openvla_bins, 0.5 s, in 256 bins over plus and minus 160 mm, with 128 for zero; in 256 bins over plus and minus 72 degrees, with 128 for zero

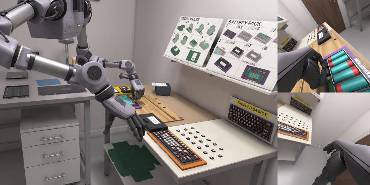R -52 134 779, -6 95 32, 99 9 -7, 96, tips 15 -12 123, 26 105 124, 5 106 125, -16 106 122, -40 102 103. L -24 52 1578, -6 95 30, -55 -28 79, 0, tips 15 -39 109, 21 -51 110, 5 -43 74, -11 -40 66, -27 -37 60. Base. Camera 593, 6 -95 -32

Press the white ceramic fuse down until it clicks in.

128 128 128 128 128 128 255 128 128 128 128 128 128 128 128 128 128 128 128 128 128 128 126 133 130 129 128 128 0 129 125 126 128 133 125 128 128 126 128 128 126 128 128 126 128 128 128
